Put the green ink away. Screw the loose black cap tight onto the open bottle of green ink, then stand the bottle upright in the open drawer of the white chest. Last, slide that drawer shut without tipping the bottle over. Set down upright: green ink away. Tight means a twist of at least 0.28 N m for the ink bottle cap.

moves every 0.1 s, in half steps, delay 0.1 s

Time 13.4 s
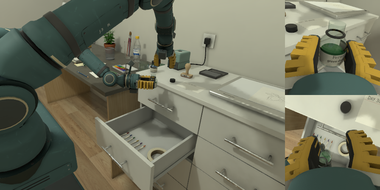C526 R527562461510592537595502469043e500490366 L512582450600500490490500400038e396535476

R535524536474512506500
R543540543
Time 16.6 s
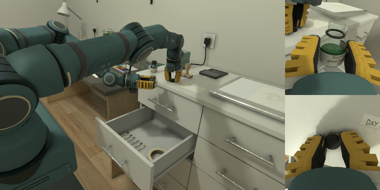C526 R539585474509597521592500461021e494527390 L512582450600500490490500400038e396535476

R497428497
R491410495500498500500
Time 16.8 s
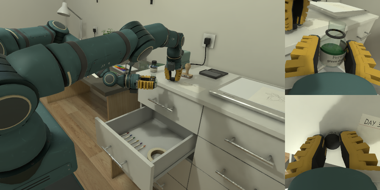C526 R540583474509597521592500461020e494526390 L512582450600500490490500400038e396535476

R484420487500490500500
R477446481500478500500
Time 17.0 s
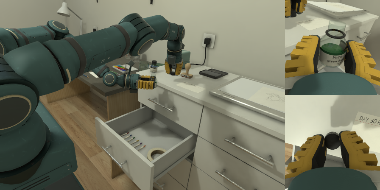C526 R539573473509597521592500462020e494520389 L512582450600500490490500400038e396535476

R475470475498468501500
R474482478498464501500
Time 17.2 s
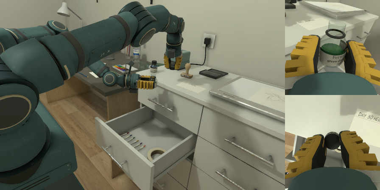C526 R537567471508597521595500468020e495512385 L512582450600500490490500400038e396535476

R472490477501460502500
R471494475501462502500
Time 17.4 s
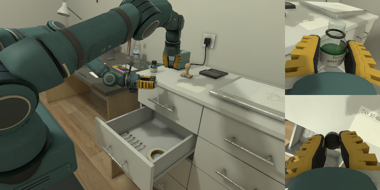C526 R534565469505598522598499481020e497507382 L512582450600500490490500400038e396535476

R470496473500460500500
R468496472500460500500 L500500500
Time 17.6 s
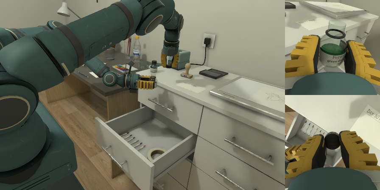C526 R532564467502597523600500491020e499504378 L512582450600500490490500400038e396535476

R466498473500462500500
R468498472498462501500e517486467
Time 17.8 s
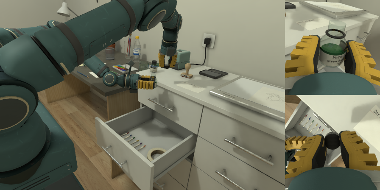C526 R529564464499597523600499506020e500501375 L512582450600500490490500400038e396535476

R468498472498460501500e517490467
R469498471501462502500e514486471
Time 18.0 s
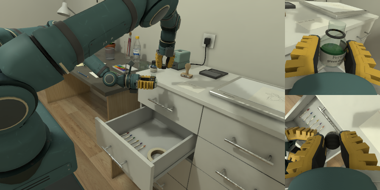C526 R525564461496597522598499519020e502498371 L512582450600500490490500400038e396535476

R468496472501460502500e511484472
R466496473500460500500
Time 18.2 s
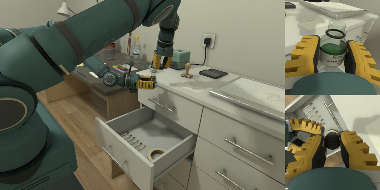C526 R521563458492597521593500536020e503497368 L512582450600500490490500400038e396535476

R468498474500462500500
R471498475500466500500
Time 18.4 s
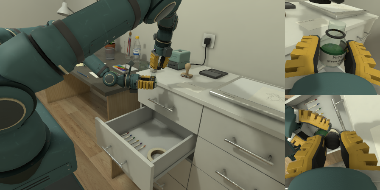C526 R518563456490597520589500546020e504495365 L512582450600500490490500400038e396535476

R477498479498474501500
R484498487498482501500
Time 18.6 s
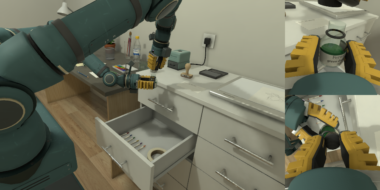C526 R514563452487597519580500560020e505494363 L512582450600500490490500400038e396535476

R493500494500490500500
R497500497500496500500
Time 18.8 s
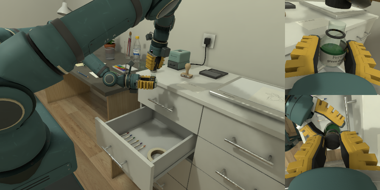C526 R512562451486597517576500565020e505494362 L512582450600500490490500400038e396535476

R499500498
hold
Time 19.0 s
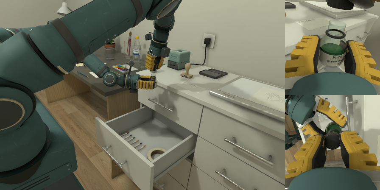C526 R512562450485597517575500566020e505494362 L512582450600500490490500400038e396535476

R500502500
R502512499
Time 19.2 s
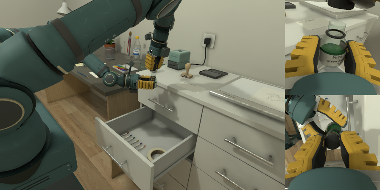C526 R512562450485597517575500566020e505494362 L512582450600500490490500400038e396535476

R504522499
R506526498
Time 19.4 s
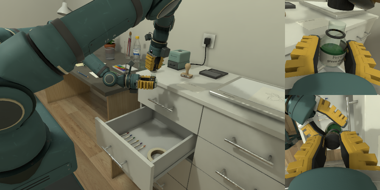C526 R512563450485597517575500566020e505494362 L512582450600500490490500400038e396535476

R504524499500494500500
R502514499500462500500
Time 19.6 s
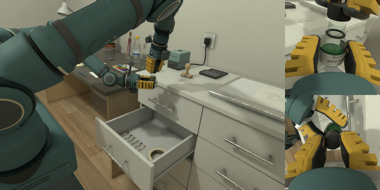C526 R513566450485597517575500566020e506495362 L512582450600500490490500400038e396535476

R501506502500428500500
R501504504500408500500
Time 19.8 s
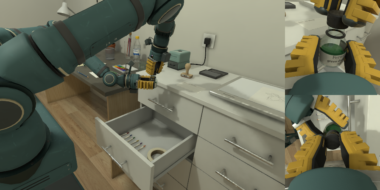C526 R513568450485598516572500569020e507497363 L512582450600500490490500400038e396535476

R499502503500406500500
R496500501500404500500
